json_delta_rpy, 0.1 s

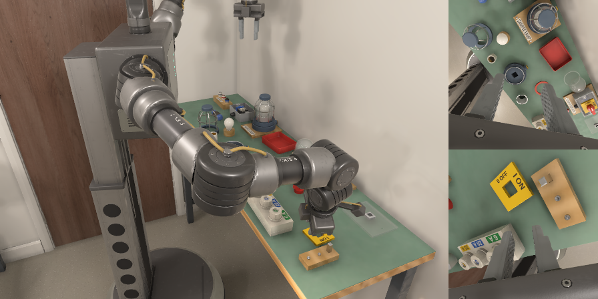R 496 -407 954, 5 44 -90, -2 -90 -44, 24. L 419 310 1297, 0 0 -100, 89 -46 0, 48. Base. Camera 227 -1071 1585, 5 86 -50, 100 -7 -2

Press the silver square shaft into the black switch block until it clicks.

{"right": {"position": {"x": 5.9, "y": 2.3, "z": -2.9}, "rotation": {"roll": -2.8, "pitch": -0.1, "yaw": 2.5}}}
